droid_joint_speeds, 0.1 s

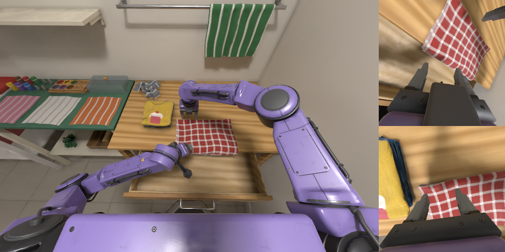R joints 102 0 54 62 -49 -70 -106, 610 3 886, 18 0 -98, 0 -100 0, 64. L joints 30 35 118 136 -125 -108 136, 384 26 888, 48 -27 -83, 32 -83 46, 66. Torso joints 755. Base. Head 0 54. Camera 123 1 1461, 58 0 -81, 0 -100 0

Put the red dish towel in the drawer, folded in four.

[0.10, 0.20, -0.12, 0.32, -0.21, 0.25, 0.04, 0.32, 0.31, -0.36, -0.05, -0.34, 0.61, -0.50, -0.11, 0.30, 0.000, 0.000, 0.000, 0.00, 0.00, 0.00]
